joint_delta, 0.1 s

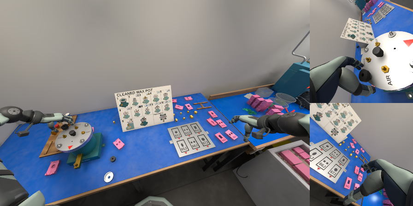R joints 155 81 47 119 72 -1 -62, 443 -364 1076, -1 -2 -100, 99 16 -1, 81, tips 13 -10 103, 18 89 104, 3 90 105, -11 90 102. L joints 140 51 -40 66 -54 -47 -58, 435 549 1006, 0 0 -100, -76 65 -1, 60, tips 13 -4 104, 20 -76 105, 5 -76 105, -9 -34 54. Torso joints 763. Base. Camera 137 7 1502, 74 6 -67, 8 -100 0

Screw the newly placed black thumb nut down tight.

L500500500500500500500505t500503500i500499500m500499500r500500501 B500500500
